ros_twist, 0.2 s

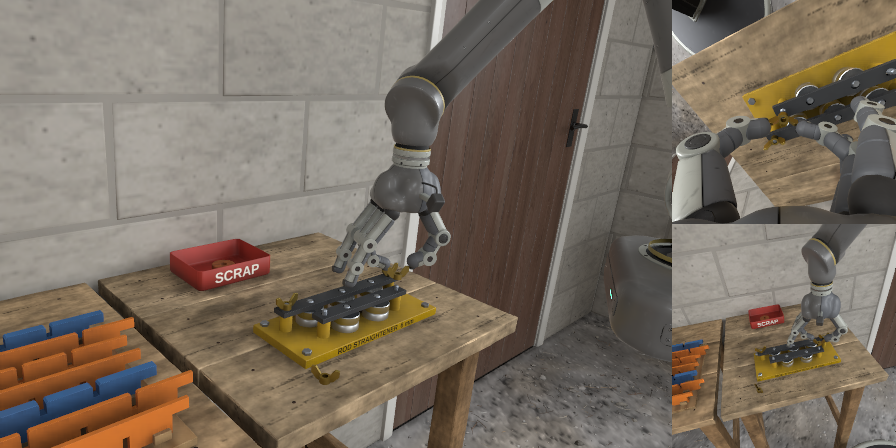R 482 20 93, 0 1 -100, 77 64 0, 31, tips 0 -29 158, 30 96 176, 0 26 161, -30 95 177. Base. Camera 271 875 436, 34 -89 -30, -92 -38 7

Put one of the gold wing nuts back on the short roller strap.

twist: {linear: {x: -0.001, y: -0.002, z: -0.013}, angular: {x: -0.01, y: -0.02, z: 0.00}}
gripper: {position: 0.017}
thumb: {thumb_x: 0.000, thumb_y: 0.011, thumb_z: -0.005}
index: {index_x: 0.000, index_y: 0.006, index_z: -0.003}
middle: {middle_x: 0.000, middle_y: -0.018, middle_z: -0.013}
ring: {ring_x: 0.000, ring_y: 0.008, ring_z: -0.005}
cmd_vel: {linear: {x: 0.000, y: 0.000}, angular: {z: 0.00}}
